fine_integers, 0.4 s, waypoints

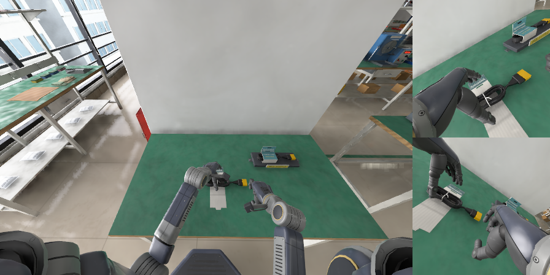R 380 -204 72, 13 11 -99, 99 -1 13, 30, tips 16 16 107, 16 78 108, 6 43 74, -10 40 66, -21 40 59. L 472 -55 65, -2 -31 -95, -99 16 -3, 96, tips 15 12 123, 21 -106 124, 4 -106 126, -12 -107 121, -28 -104 103. Base. Camera 113 0 714, 71 1 -71, 1 -100 0
37961,-20374,7219,22051,21984,2599,2960,1600,1581,10696,1614,7750,10763,642,4333,7434,-990,3993,6628,-2091,3954,5929,47224,-5519,6476,18746,-22237,3327,9600,1507,1207,12285,2112,-10566,12418,413,-10596,12555,-1233,-10700,12129,-2804,-10361,10267,0,0,0

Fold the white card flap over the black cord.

36987,-15007,5154,21967,21938,1913,2932,1657,1563,10691,1609,7703,10787,642,4331,7371,-934,4006,6624,-2139,3947,5920,47056,-2293,6132,12956,-26870,2340,9600,1505,1237,12348,2115,-10575,12459,418,-10614,12553,-1224,-10644,12120,-2851,-10486,10249,19,21,3
